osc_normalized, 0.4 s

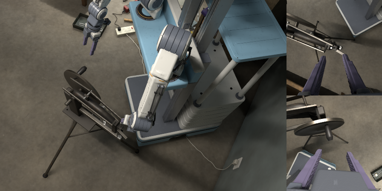R 616 -60 946, 25 7 -96, 36 -93 3, 60. L 502 379 963, 6 -35 -93, -90 38 -20, 40. Camera 648 743 2004, -21 -41 -89, -97 23 12

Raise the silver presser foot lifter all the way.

[0.072, 0.038, -0.262, 0.100, -0.142, 0.259, -0.50, -0.037, 0.100, -0.420, -0.157, 0.126, 0.671, 0.00]
